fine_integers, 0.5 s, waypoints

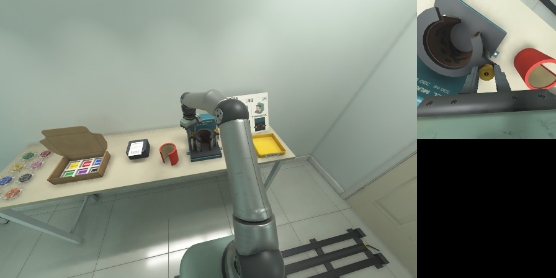R 675 106 177, 1 0 -100, -59 81 0, 28. Base. Head -11 43. Camera 14 134 743, 72 -14 -68, -20 -98 0
67540,10572,17733,-9773,29765,5,2821,0,0,0,-1990,7510

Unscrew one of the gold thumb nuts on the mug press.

67449,10591,17734,-24667,19375,-2,0,-1,-12,0,-1986,7506
